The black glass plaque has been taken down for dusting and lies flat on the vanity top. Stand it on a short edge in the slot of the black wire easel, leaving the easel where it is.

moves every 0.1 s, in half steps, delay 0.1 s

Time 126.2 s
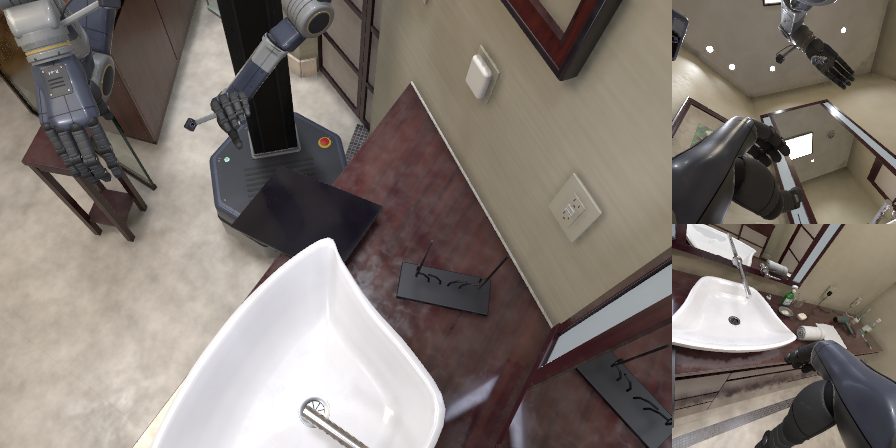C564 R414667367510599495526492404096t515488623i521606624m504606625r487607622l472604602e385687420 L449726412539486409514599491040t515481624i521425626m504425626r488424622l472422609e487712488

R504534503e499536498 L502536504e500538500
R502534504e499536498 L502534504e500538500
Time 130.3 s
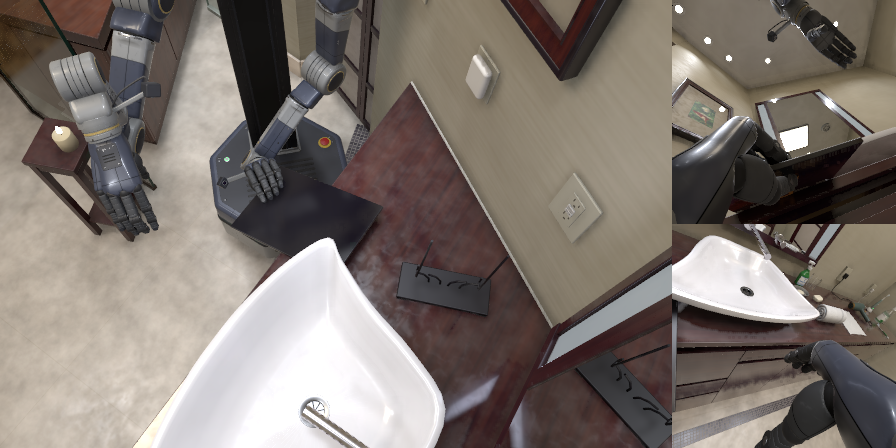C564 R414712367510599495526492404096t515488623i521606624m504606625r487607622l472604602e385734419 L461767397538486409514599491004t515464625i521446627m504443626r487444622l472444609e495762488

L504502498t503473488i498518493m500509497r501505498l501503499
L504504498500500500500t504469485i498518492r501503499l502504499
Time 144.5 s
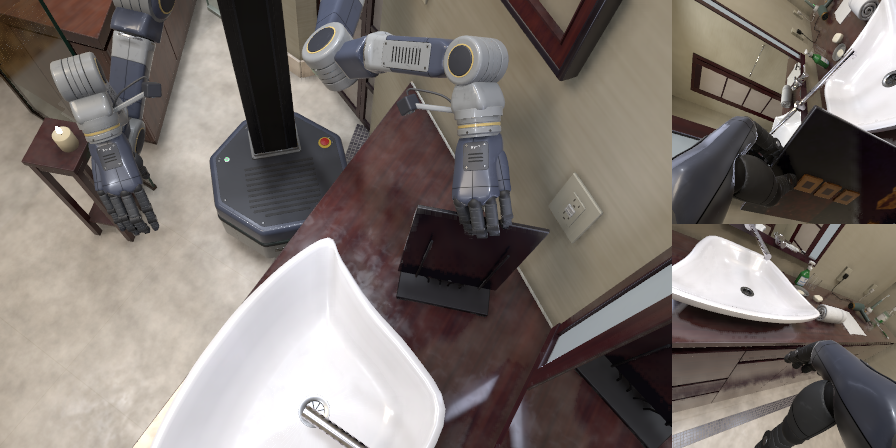C564 R414712367510599495526492404096t515488623i521606624m504606625r487607622l472604602e385734419 L554678337531589466528525593002t514464624i522448626m505446625r488444620l473442609e501678421

hold
Li500515494
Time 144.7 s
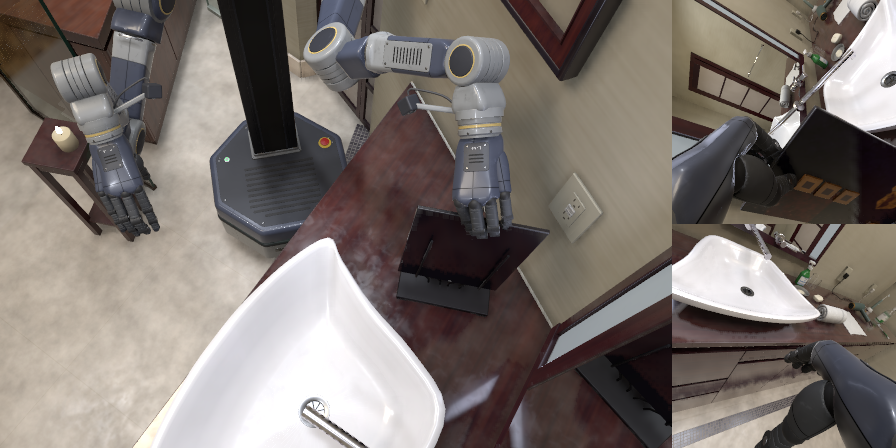C564 R415713367510599495526493404096t515488623i521606624m504606625r487607622l472604602e385734419 L554678336530589467528525593002t514464624i518447626m505446625r488444620l473442609e501678421

Li503513495r501504498
hold
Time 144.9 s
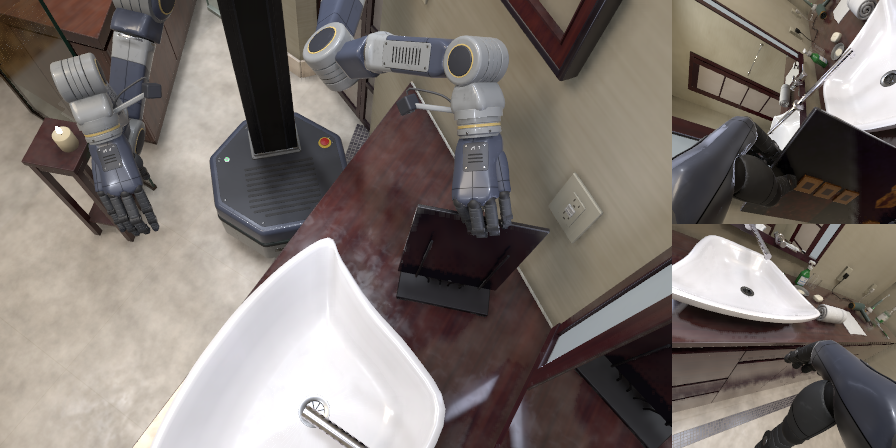C564 R414712367510599495526492404096t515488623i521606624m504606625r487607622l472604602e385734419 L554678337531589467528524593002t514465625i519448626m505447625r488445619l473442609e501678421

L498494505500500500500i499514494
L498494505
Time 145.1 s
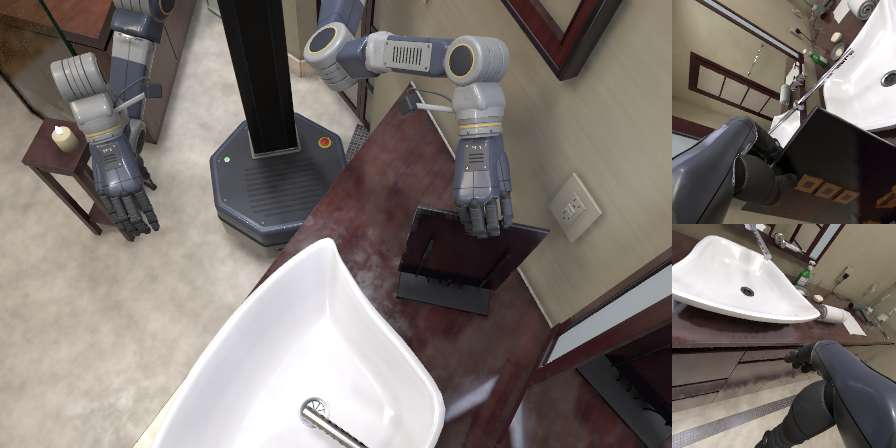C564 R415712367510599495526492404096t515488623i521606624m504606625r487607622l472604602e385734419 L554678337531589467528524593002t515464624i521448626m505446625r489444620l473442609e501678421

hold
hold
L498492505
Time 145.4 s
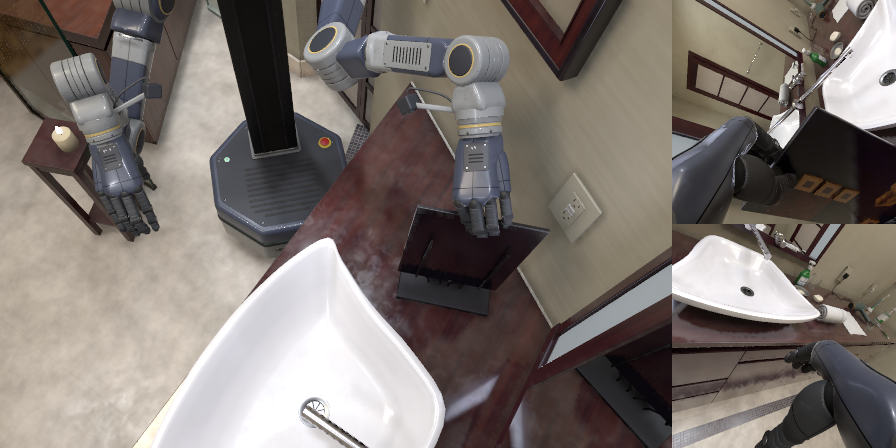C564 R414712367510599495526492404096t515488623i521606624m504606625r487607622l472604602e385734419 L554678337531590468528524593002t515464624i520448626m505446625r489444620l473442609e501678421

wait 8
L498498505500500500500t504483494i500508497m500503498r500502499
Lt500498500i500501500m500501500r500501500
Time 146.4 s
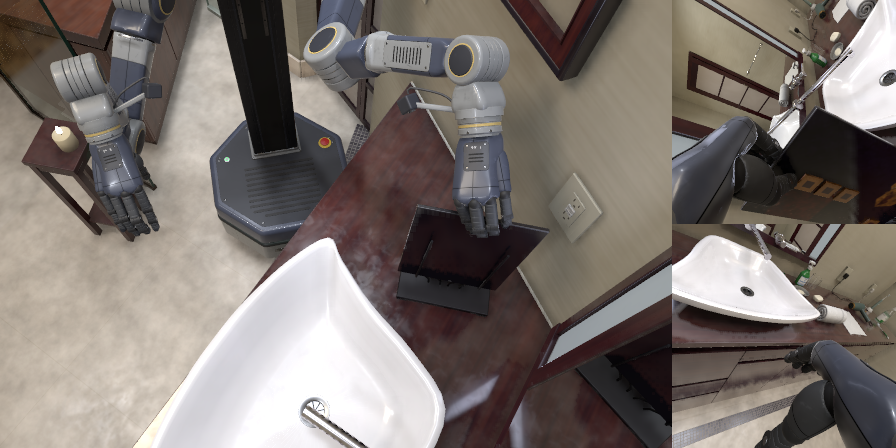C564 R415712367510599495526492404096t515488623i521606624m504606625r487607622l472604602e385734419 L554678337531590468528524593002t515464624i520447626m505446625r489444620l473442609e501678421

Lt500501500i500499500m500499500r500499500l500498500
L499498503t500502500i500496500m500497500r500497500l500497500
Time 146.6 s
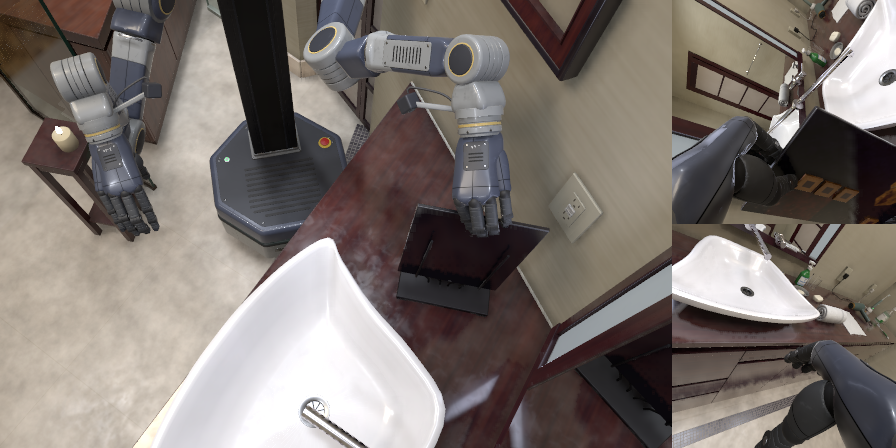C564 R414712367510599495526492404096t515488623i521606624m504606625r487607622l472604602e385734419 L554678337531590468528523593005t514466625i520446627m505445625r489443620l473442609e501678421

Lt500502499i499498499m500496500r500496500l500496500
Lt501504499i499488500m500493500r500492501l500493500
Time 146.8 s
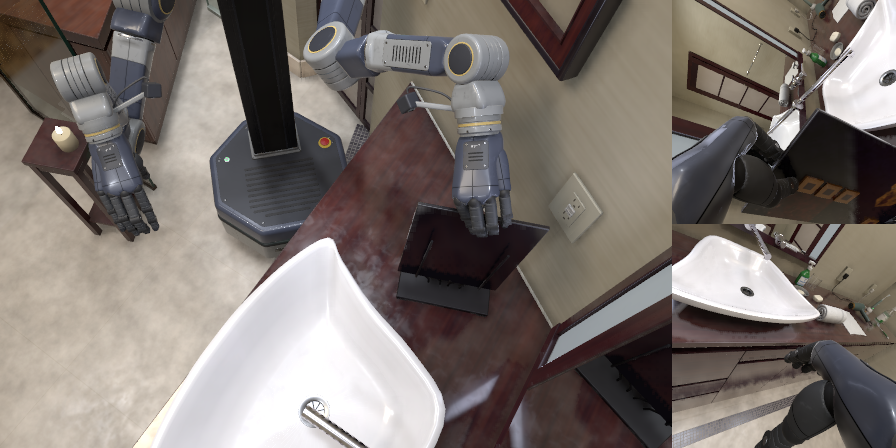C564 R414712367510599495526492404096t515488623i521606624m504606625r487607622l472604602e385734419 L554678337531590468528524593008t514469625i520446626m505444625r489442620l473440609e501678421

Lt501512499i500480498m500486500r500483501l500490501
Lt501520499i501478498m500481500r499478502l499481501
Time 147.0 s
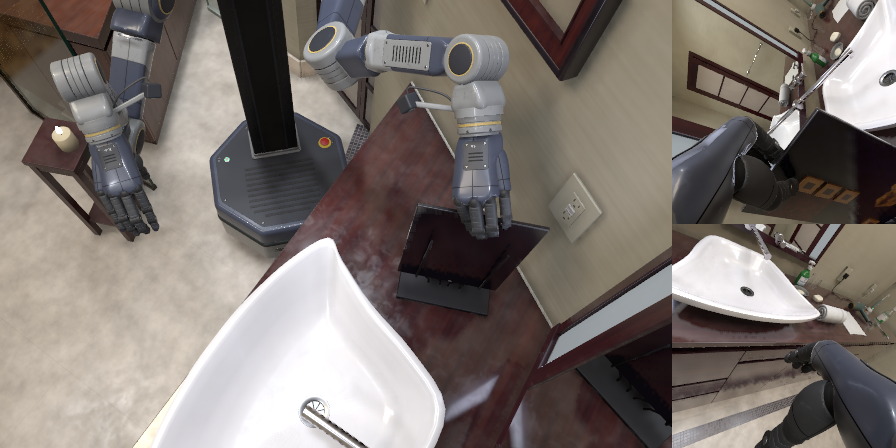C564 R414712367510599495526492404096t515488623i521606624m504606625r487607622l472604602e385734419 L554678337531590468528524593015t515471624i519441627m505440625r489437620l473436609e501678421

Lt500517500i501484499m500486500r499482501l499481500
Li501488500m499487500r499489500
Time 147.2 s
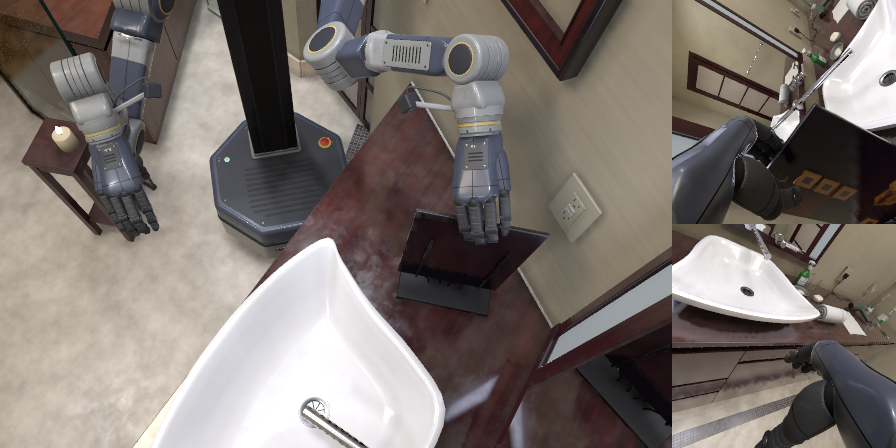C564 R414712367510599495526492404096t515488623i521606624m504606625r487607622l472604602e385734419 L554678337531590468528524593042t515484624i520426625m505427625r488421622l472424610e501678421

Lt500503500r500497500
Lr500501500
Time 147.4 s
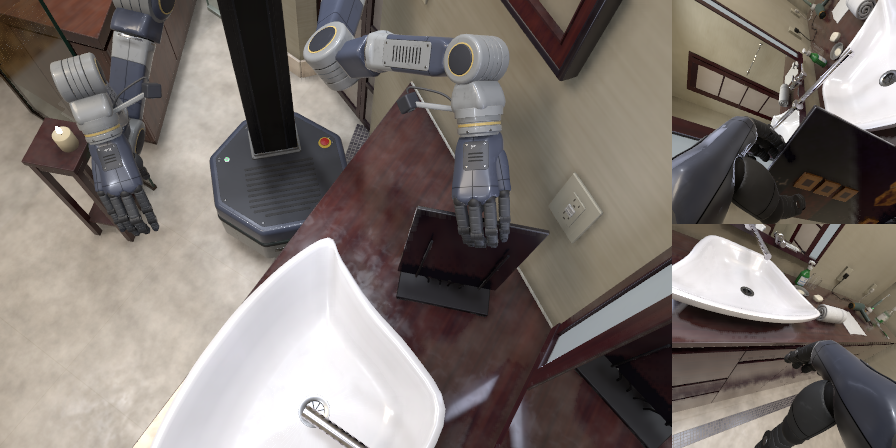C564 R414712367510599495526492404096t515488623i521606624m504606625r487607622l472604602e385734419 L554678337531590468528524593054t515489624i520419625m504420625r488415622l472416609e501678421

hold
Lr500501500
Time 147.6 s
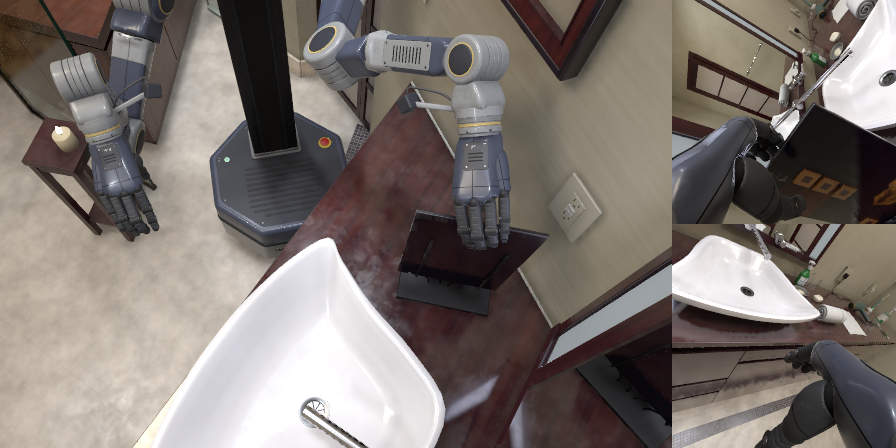C564 R414712367510599495526492404096t515488623i521606624m504606625r487607622l472604602e385734419 L554678337531590468528524593057t515489624i521417625m504417625r488416622l472415609e501678421

L498492501498500501500
L493476499
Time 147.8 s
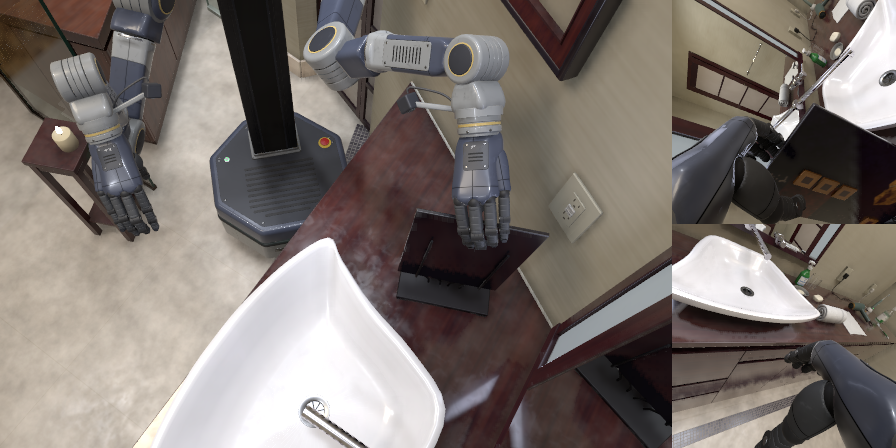C564 R414712367510599495526492404096t515488623i521606624m504606625r487607622l472604602e385734419 L554678337531590468528524593057t515489624i521417625m504417625r488417622l472415609e501678421

L488456502497500499500
L483438507
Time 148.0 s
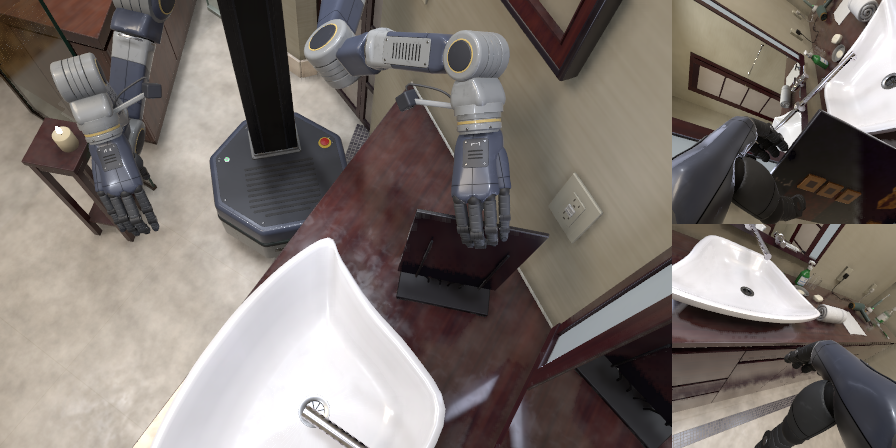C564 R414712367510599495526492404096t515488623i521606624m504606625r487607622l472604602e385734419 L553675337531589467528524593057t515489624i521417625m504417625r488417622l472415609e502677422

L478430518
L475434534
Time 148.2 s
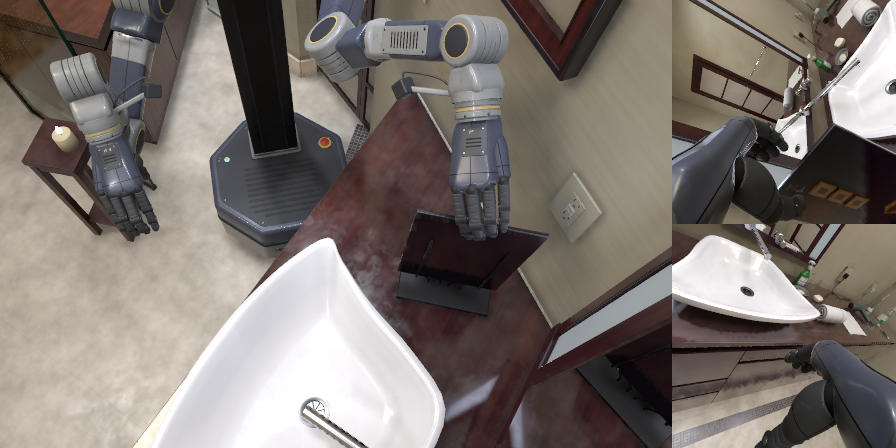C564 R414712367510599495526492404096t515488623i521606624m504606625r487607622l472604602e385734419 L551668337531589467528525593057t515489624i521417625m504417625r488417622l472415609e502673422

L474448550
L474466563e461488507
